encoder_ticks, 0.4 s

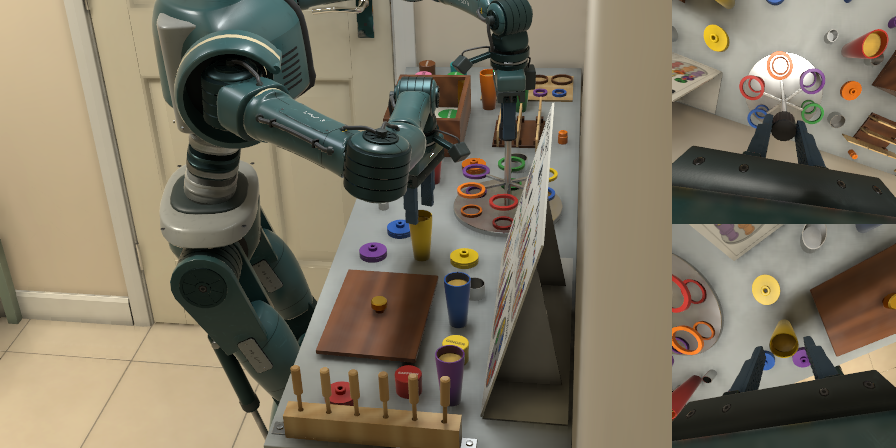R joints 85 50 -96 130 -98 84 -72, 332 -163 101, -1 1 -100, -48 -88 -1, 54. L joints 92 6 -90 72 -87 91 -118, 502 -21 171, -1 0 -100, 5 100 0, 31. Torso joints 447. Base. Camera 251 -1705 1009, -4 86 -52, 100 -1 -8
3019,2622,951,3522,933,2999,1230,54,3099,2119,1019,2862,1053,3082,708,31,447,0,0,2048

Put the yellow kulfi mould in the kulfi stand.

2987,2614,928,3511,885,2980,1234,14,3095,2120,1025,2862,1048,3082,339,1,447,0,0,2048
